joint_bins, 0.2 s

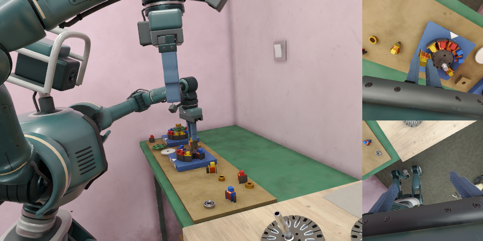R joints -15 144 42 77 -40 111 -155, 385 -298 410, 0 0 -100, 0 -100 0, 110. L joints 99 59 -82 104 -82 104 -109, 438 290 145, 0 0 -100, -43 90 0, 14. Torso joints 325. Base. Camera 389 -768 465, 1 97 -23, 99 -3 -10

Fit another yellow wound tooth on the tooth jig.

128 128 128 128 128 128 128 255 122 133 128 124 124 124 95 0 128 128 128 128
